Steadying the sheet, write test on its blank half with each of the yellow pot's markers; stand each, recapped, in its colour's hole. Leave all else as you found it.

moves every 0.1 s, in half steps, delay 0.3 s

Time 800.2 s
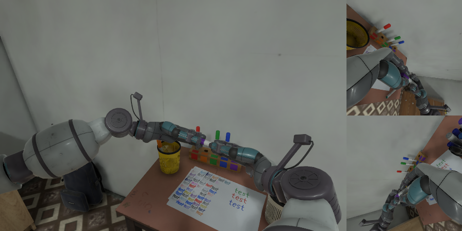C527 R530587365418496556544558568013t522541653i534574655m509574654e502580218 L517588375584500446456443431005t521458653i535433655m509433654e361589327

Rt500502499i499499499m500499499
Rt500507497i499498498m500498498
Rt501512496i499497498m500497497
hold
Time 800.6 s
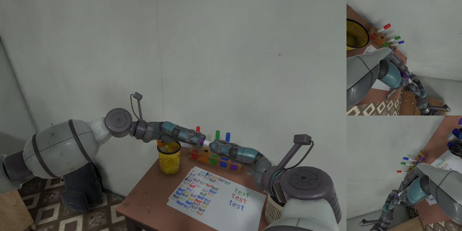C527 R530587365418496556544558568008t522541653i534569655m509570655e502580218 L517588375584500446456443431005t521458653i535433655m509433654e361589327

Ri499495499
Rt501509498
Ri499495498
Lt504489497i497509497m500502499
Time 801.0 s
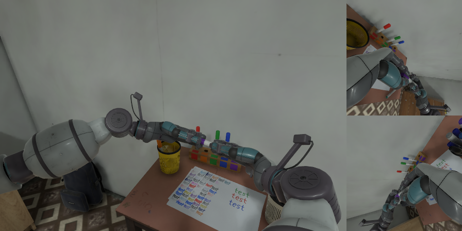C527 R530587365418496556544558568006t522544652i534570654m509570654e502580218 L517588375584500446456443431005t521458653i535433655m509433654e361589327

hold
Rt501515495i498492497m499493497 Lt504485495i497511496m500504498
Rt502519493i498490496m499490496 Lt504483495i497512495
R503500500t502520493 Lt504482495i497514495m499506498
R504500498i498489496
